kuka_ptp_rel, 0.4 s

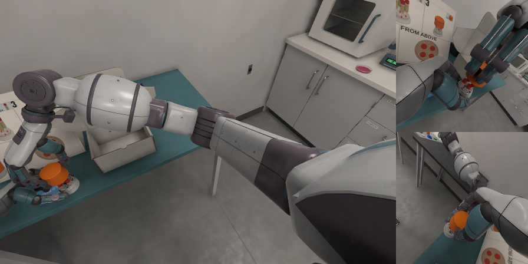R joints 68 10 -58 90 81 -85 -42, 576 201 182, -2 -1 -100, -35 94 0, 49, tips 22 22 153, 34 91 155, 9 91 154. L joints 22 53 -25 101 112 -45 3, 581 210 90, -24 -84 -48, -96 26 1, 32, tips 21 -22 153, 22 -93 155, 9 -56 78. Torso joints 549. Base. Head -30 49. Camera 123 -38 675, 57 -33 -75, -50 -87 0

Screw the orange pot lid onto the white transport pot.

R: PTP_REL {A1 -0.03, A2 -0.38, A3 -0.41, A4 -1.10, A5 0.85, A6 -0.52, A7 -3.37}
R: GRIP(33.9)
L: PTP_REL {A1 -0.04, A2 0.01, A3 0.09, A4 -0.09, A5 0.14, A6 -0.10, A7 -0.12}
L: GRIP(16.5)
